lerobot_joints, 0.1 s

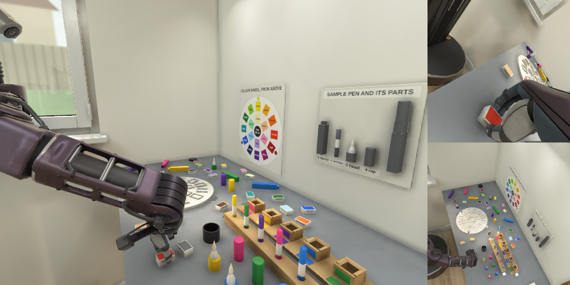R joints 83 90 -113 70 142 -69 -127, 334 -493 21, 19 -2 -98, 11 99 0, 19, tips 13 23 104, 20 55 105, 6 55 105, -8 34 51, -18 33 46. Torso joints 619. Base. Camera 168 -892 349, 60 78 -19, 79 -61 -1
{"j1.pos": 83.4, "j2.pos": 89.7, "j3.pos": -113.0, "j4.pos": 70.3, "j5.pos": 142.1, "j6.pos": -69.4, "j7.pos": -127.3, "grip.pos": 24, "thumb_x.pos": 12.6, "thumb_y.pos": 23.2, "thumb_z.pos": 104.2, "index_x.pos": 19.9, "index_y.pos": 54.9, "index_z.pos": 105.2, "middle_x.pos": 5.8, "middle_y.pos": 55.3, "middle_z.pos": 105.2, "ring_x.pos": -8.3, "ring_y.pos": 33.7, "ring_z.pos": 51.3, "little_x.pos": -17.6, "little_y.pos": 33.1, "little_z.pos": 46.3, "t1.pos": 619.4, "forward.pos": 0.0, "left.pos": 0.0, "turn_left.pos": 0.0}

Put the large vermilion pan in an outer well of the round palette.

{"j1.pos": 83.7, "j2.pos": 89.9, "j3.pos": -112.7, "j4.pos": 70.7, "j5.pos": 141.6, "j6.pos": -69.6, "j7.pos": -126.8, "grip.pos": 6, "thumb_x.pos": 14.4, "thumb_y.pos": 37.8, "thumb_z.pos": 99.7, "index_x.pos": 18.8, "index_y.pos": 47.0, "index_z.pos": 103.1, "middle_x.pos": 5.4, "middle_y.pos": 48.3, "middle_z.pos": 102.8, "ring_x.pos": -8.3, "ring_y.pos": 33.7, "ring_z.pos": 49.6, "little_x.pos": -17.4, "little_y.pos": 33.0, "little_z.pos": 45.2, "t1.pos": 619.4, "forward.pos": 0.0, "left.pos": 0.0, "turn_left.pos": 0.0}
